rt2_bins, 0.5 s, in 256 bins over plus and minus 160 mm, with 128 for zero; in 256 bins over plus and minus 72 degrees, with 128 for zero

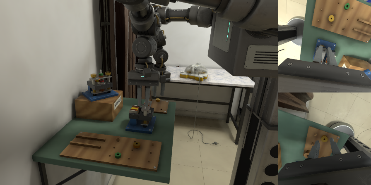R 355 -211 55, 0 0 -100, -89 -45 0, 34. L 413 106 133, 0 7 -100, 100 -4 -1, 16. Base. Camera 365 804 435, 9 -93 -35, -99 -10 2

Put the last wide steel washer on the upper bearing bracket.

0 128 128 128 128 128 128 176 124 111 135 123 128 124 233 128 128 128
